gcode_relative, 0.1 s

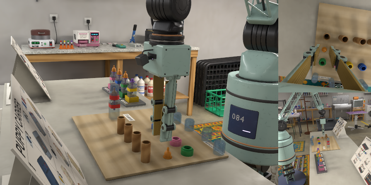R 647 33 99, 0 0 -100, -33 -94 0, 36. Base. Camera 1223 564 418, -65 -71 -26, -74 67 3

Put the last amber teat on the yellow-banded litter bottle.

G91 G1 X-7.5 Y2.2 Z-10.3
